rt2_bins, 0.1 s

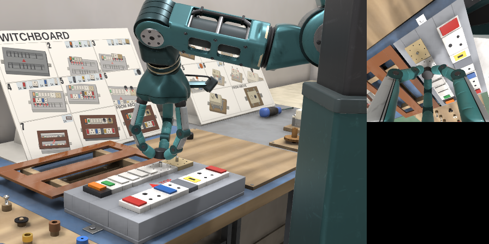R 217 268 71, 0 0 -100, -96 27 0, 20, tips 0 -19 152, 15 9 152, -17 10 152. Base. Camera -674 335 340, 97 -11 -23, -11 -99 4

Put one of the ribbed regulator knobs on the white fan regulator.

0 128 128 126 128 128 128 246 128 128 128 128 128 128 128 128 128 128 128 128
